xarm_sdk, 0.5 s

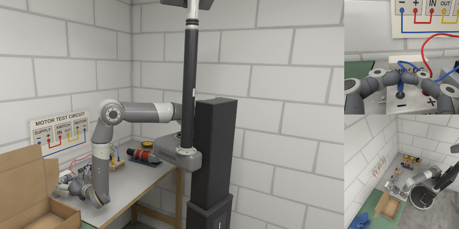R 489 464 952, 99 17 -3, 16 -99 -5, 0, tips 0 -14 157, 30 125 157, 0 8 160, -30 126 156. Base. Camera -651 848 1561, 69 -69 -22, -71 -71 3
arm.set_servo_cartesian([489.4, 464.2, 951.5, -122.0, -86.6, -48.5])
arm.set_gripper_position(0)
arm.move_thumb(0.0, -14.5, 157.2)
arm.move_index(30.3, 124.8, 156.9)
arm.move_middle(0.0, 8.3, 159.9)
arm.move_ring(-30.3, 126.0, 155.6)
base.move(0.0, 0.0, 0.0)

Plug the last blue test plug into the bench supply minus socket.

arm.set_servo_cartesian([491.6, 465.0, 941.3, -122.1, -86.6, -48.3])
arm.move_thumb(0.0, -6.5, 152.9)
arm.move_index(30.3, 126.4, 155.8)
arm.move_middle(0.0, -5.7, 151.5)
arm.move_ring(-30.3, 126.9, 154.6)
